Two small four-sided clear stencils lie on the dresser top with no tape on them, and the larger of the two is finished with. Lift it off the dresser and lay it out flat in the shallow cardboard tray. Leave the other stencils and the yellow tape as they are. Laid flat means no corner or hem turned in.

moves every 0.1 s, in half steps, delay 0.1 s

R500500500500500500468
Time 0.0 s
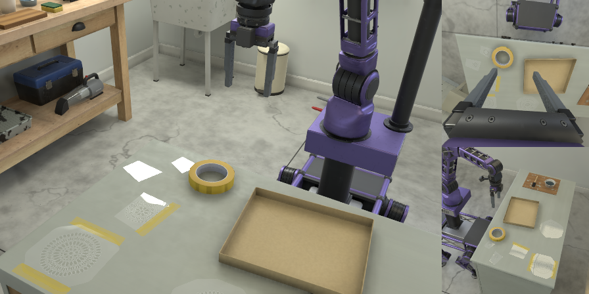C533 R517601466500600500588500453080e581543527

R484506501497502503500
R460514505493504506500
R437526510489508506500
R420540509484510510500
R412548511482510512500
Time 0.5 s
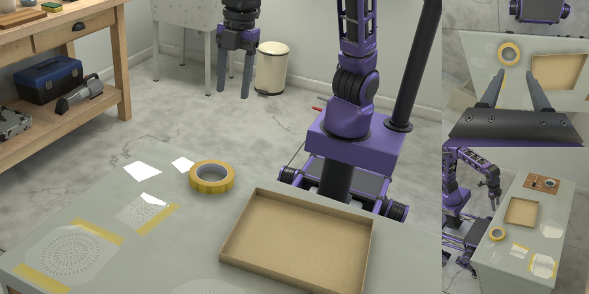C533 R506606468495600494586501449048e579544527

R412550511482510512500
R414556509482510512500
R416560508483512514500
R418562510483512514500
R420564509481510515500
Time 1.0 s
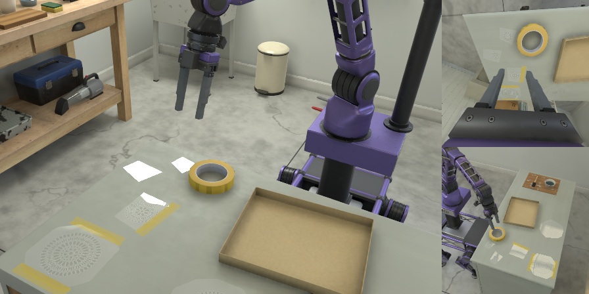C533 R482621471482596479580501440048e572546527

R424568509480510513500
R426568508482512512500
R430570509486510511500
R438572507490506508500
R452562506
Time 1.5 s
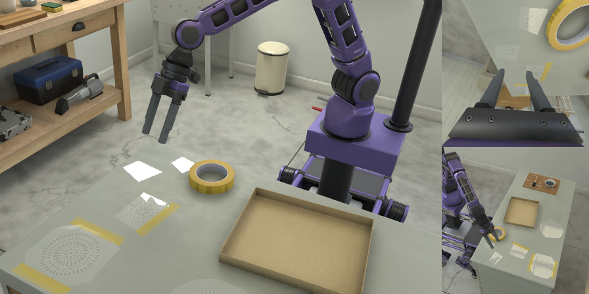C533 R460643475469589466573500432048e557553526

R466548505
R482528502
R494512499
R500502500
hold
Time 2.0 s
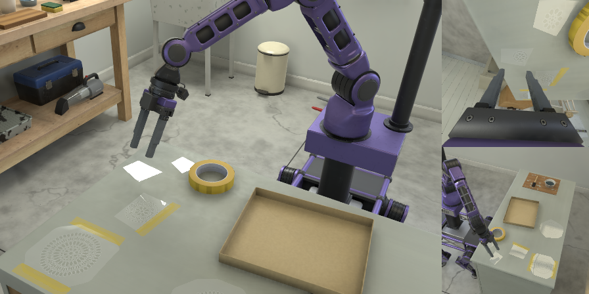C533 R456650476468588466573500432048e552557526

hold
R496514499
R489540494
R487552495500498500500
R493548497
R498538498
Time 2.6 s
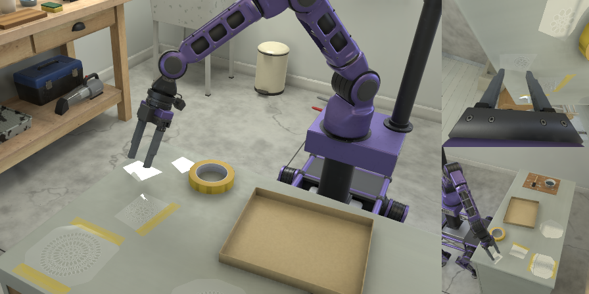C533 R454659475469589466574500433048e547561525

R500530498
R500518500
R502512502500500500500
R500512502500500500480
hold
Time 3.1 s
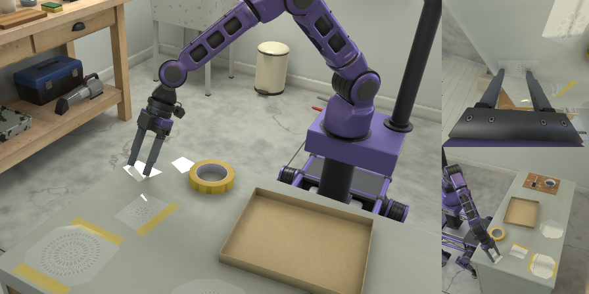C533 R453662474468588465574500433048e545562525

hold
R502514500502500498497
hold
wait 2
R502508502
R502500502
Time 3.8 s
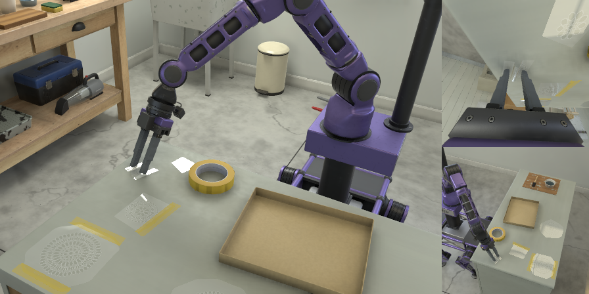C533 R453662475468588465574500432026e545562525

R502494500
R500492500502500500496
R500490500
R500486500
R500472500
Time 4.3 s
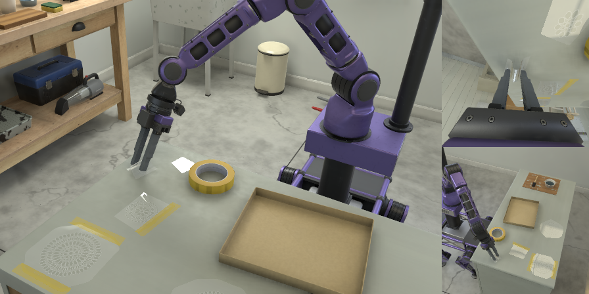C533 R453660475468588466574500433022e547561525

R500454500
R502458500
R500480500
hold
hold
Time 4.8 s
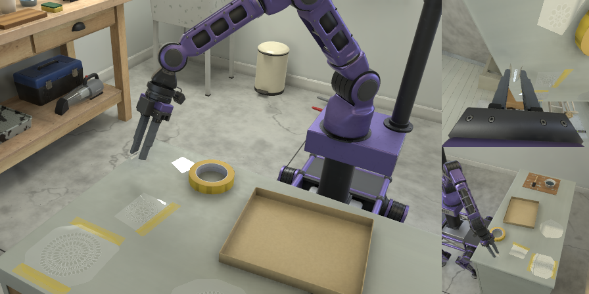C533 R454652475468588466574500433022e549559525

R504498499
R520490487
R538480475
R557474463
R572474455
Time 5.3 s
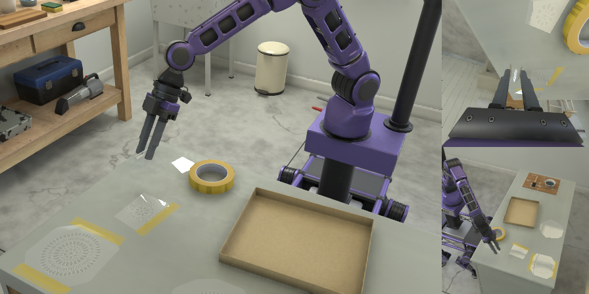C533 R459649471468588466574500432022e553557524

R581476449
R583482449
R585486448
R584488447
R584490445
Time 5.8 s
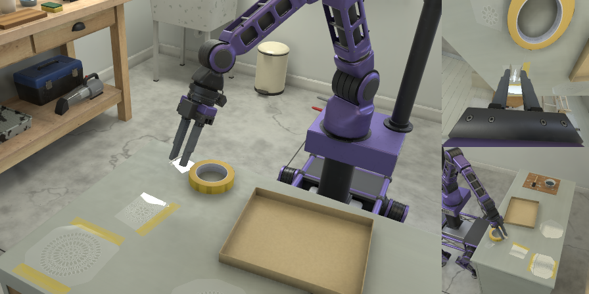C533 R484643454468588466574500433022e571548521

R583492447
R583496447
R584498447
R584502447
R584504447
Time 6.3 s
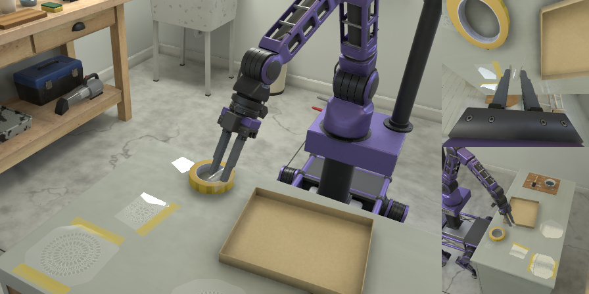C533 R507642439468588466574500433022e582546518

R583508447
R583512447
R583518449
R583524449
R579534450
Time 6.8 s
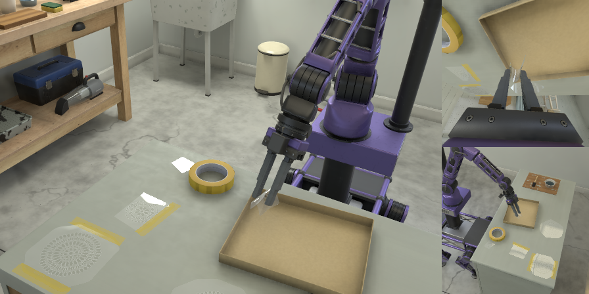C533 R530646424468588466574500433022e590546512

R573540451
R559544460
R541542474
R523536485
R512526491
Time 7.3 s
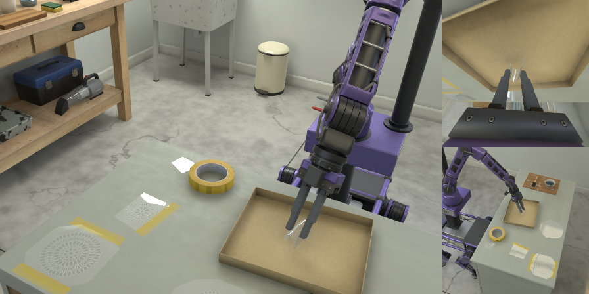C533 R544657415468588466574500433022e595550503

R503512497
hold
R500500500
hold
R500500500500500500536
hold
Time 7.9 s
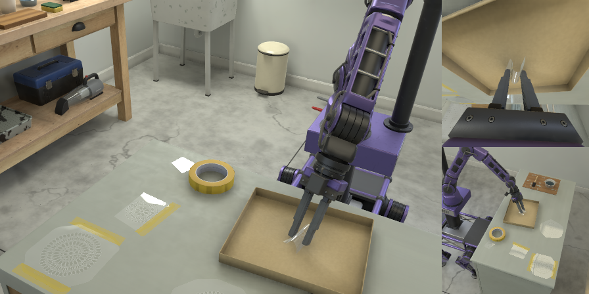C533 R545659414468588465574500433025e595551501

hold
hold
hold
hold
R500496500500500500522
R500480502
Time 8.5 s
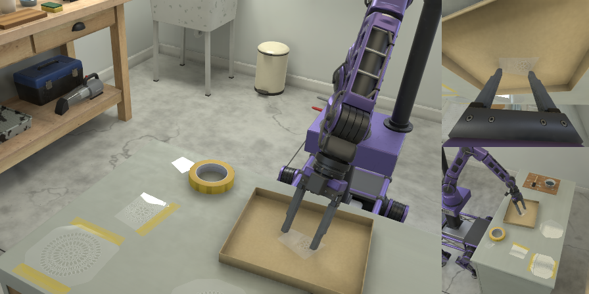C533 R545659414468588465574500433058e595551501

R503462503
R505442505
R510428510
R516424519
R519428522
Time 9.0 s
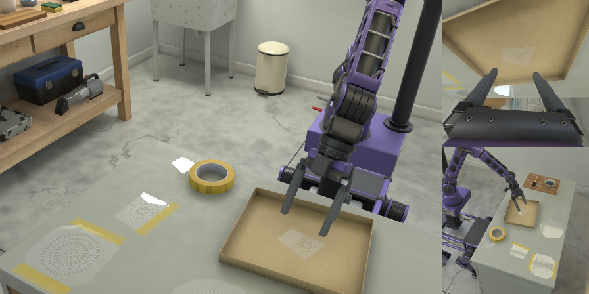C533 R546645416468588465574500433080e597546512

R517442521
R514458517
R508480510
hold
hold
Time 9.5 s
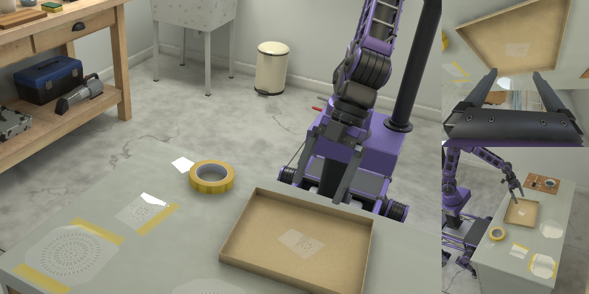C533 R550633420468588465574500433080e599543519

R500500500
hold
hold
hold
hold
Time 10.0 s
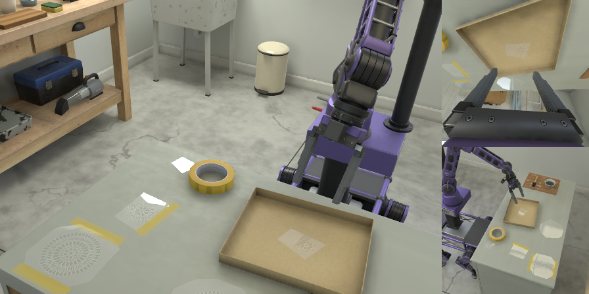C533 R550633420468588465574500433080e599543519

hold
hold
hold
hold
hold
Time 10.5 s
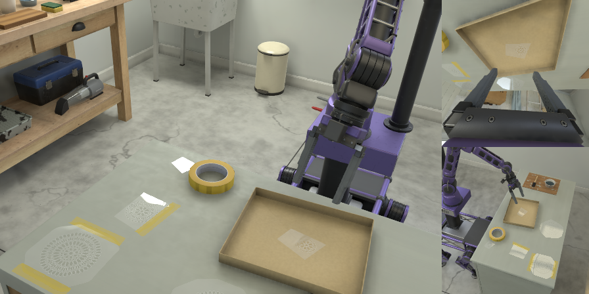C533 R550633420468588465574500433080e599543519

done
